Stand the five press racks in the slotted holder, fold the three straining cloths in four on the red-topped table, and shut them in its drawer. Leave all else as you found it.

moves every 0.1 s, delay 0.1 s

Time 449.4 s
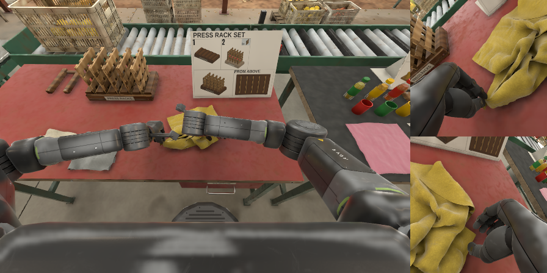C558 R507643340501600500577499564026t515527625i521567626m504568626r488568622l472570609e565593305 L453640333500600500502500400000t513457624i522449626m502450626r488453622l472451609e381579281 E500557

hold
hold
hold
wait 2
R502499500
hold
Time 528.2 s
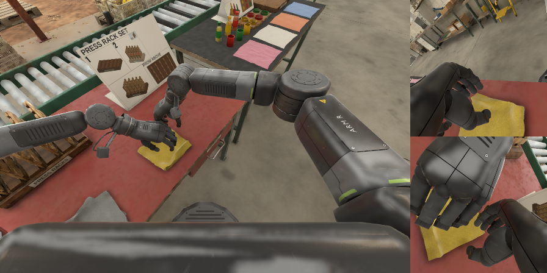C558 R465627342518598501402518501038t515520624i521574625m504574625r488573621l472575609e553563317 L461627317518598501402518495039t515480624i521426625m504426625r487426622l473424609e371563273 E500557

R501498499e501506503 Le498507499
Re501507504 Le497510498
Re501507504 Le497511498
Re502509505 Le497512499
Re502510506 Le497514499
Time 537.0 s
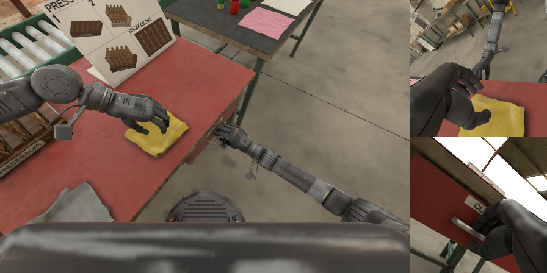C562 R514652330434557548454418534016t515532625i521563626m504562625r488563621l473565609e602612247 L461600308517598501402517495039t515480624i521426625m504426625r487426622l473424609e366554264 E500557

Rt500505500i500495500m500495500r500495500l500495500
Rt500505500i500494500m500495500r500495500l500495500
Rt500505500i500494500m500495500r500495500l500495500
Rt500505500i500494500m500495500r500495500l500495500
Rt500508497i500495498m500498499r500498499l500494500
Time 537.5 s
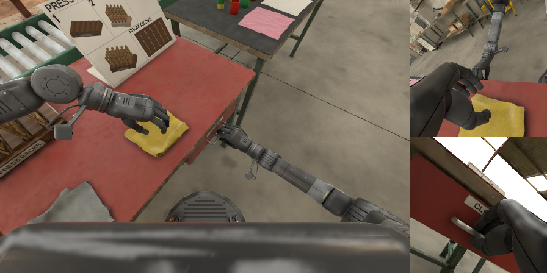C562 R514652330434557549454418534002t515538625i521555626m504555626r488557622l472557609e602612247 L461600308517598501402517495039t515480624i521426625m504426625r487426622l473424609e366554264 E500557

Rt503525488i499487493m500495496r500496498
Rt506539476i498479488m501492494r501494497l501498499
Rt506542473i498478488m501490494l502496499
Rt506540475
Rm500492496l501495498
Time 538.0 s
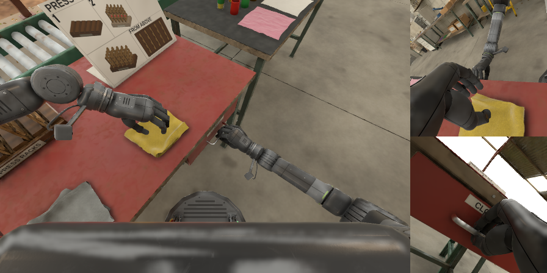C562 R514652330435558549453418534000t516542623i521552624m505552624r488555621l472555610e602612246 L461600308517598501402517495039t515480624i521426625m504426625r487426622l473424609e366554264 E500557

Rt506538476l502493498
R502497499499500501500
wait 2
R503497498t506539475m500492495l501495498
R504497497
R506497496
R508497495
R510497493
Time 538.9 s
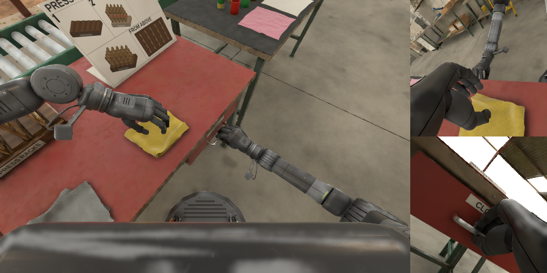C562 R514652329435558549453418533000t515543623i521552624m503551623r488554621l472556610e603612246 L461600308517598501402518495039t515480624i521426625m504426625r487426622l473424609e367554263 E500557

R511497492
R512497492
R513497491
R515497489
R517497488
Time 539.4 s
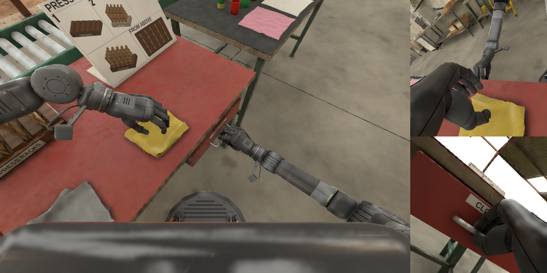C562 R517653327435558549453418533000t515543623i521552624m503551623r488554621l472556610e605611244 L461600308517598501402517495039t515480624i521426625m504426625r487426622l473424609e367554263 E500557

R518497487
R520497486
R521497486
R522497485
R523497484
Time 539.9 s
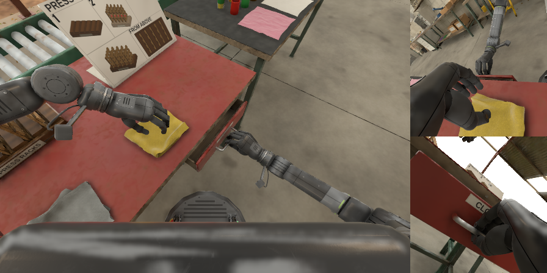C562 R524653322435558549453418533000t515543623i521552624m503551623r488554621l472556610e609607239 L461600308517598501402518495039t515480624i521426625m504426625r487426622l473424609e367554264 E500557

R523497484
R523497484
R523497484
R522497485
R521497486
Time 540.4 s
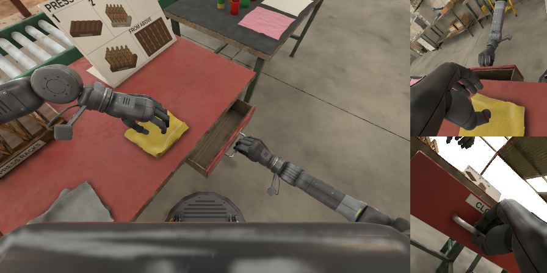C562 R533653315435558549453418533000t515543623i521552624m503551623r488554621l472556610e615602234 L461600308518598501402518495039t515480624i521426625m504426625r487426622l473424609e367554263 E500557

R520497486
R520497487
R518497489
R516497490
R513497492
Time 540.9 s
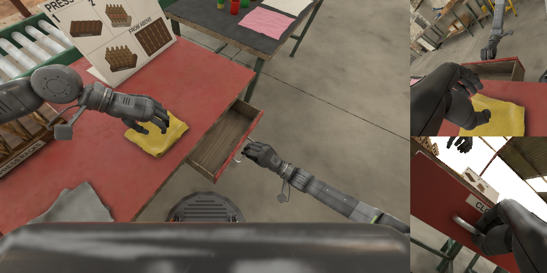C562 R541653310435558549453418533000t515543623i521552624m503551623r488554621l472556610e618598230 L461600308517598501402517495039t515480624i521426625m504426625r487426622l473424609e367554264 E500557

R511497494
R509497495
hold
hold
hold
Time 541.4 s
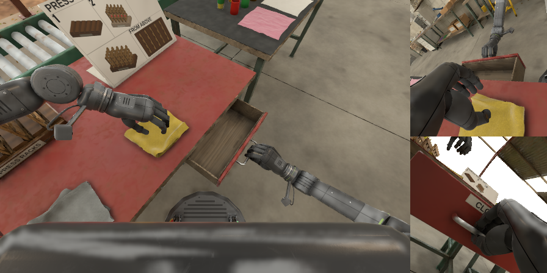C562 R543653308435558549453418533000t515543623i521552624m503551623r488554621l472556610e620596229 L461600308517598501402517495039t515480624i521426625m504426625r487426622l473424609e367554264 E500557

hold
R507497497
R509497495
R510497494
R510497494
R510497494
R510497494
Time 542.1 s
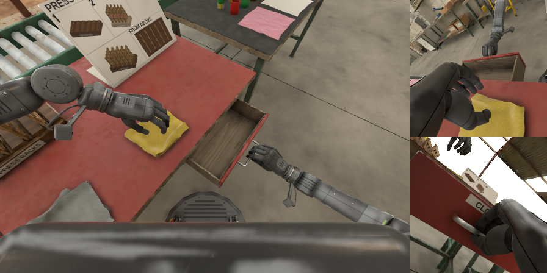C562 R545653306435558549453418533000t515543623i521552624m503551623r488554621l472556610e620595228 L461600308517598501402517495039t515480624i521426625m504426625r487426622l473424609e367554264 E500557

R510497494
R510497494
R510497494
R510497494
R510497494
